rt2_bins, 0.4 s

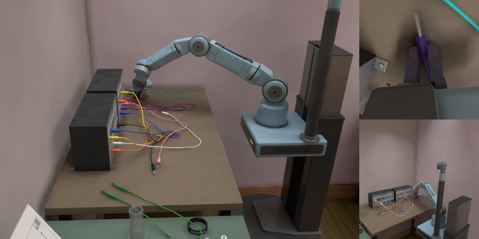R 728 -282 20, 24 -34 -91, -82 -58 0, 12. Base. Camera 621 1566 748, -6 -90 -43, -100 6 1

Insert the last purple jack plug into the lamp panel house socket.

0 113 149 185 128 128 128 254 128 128 128
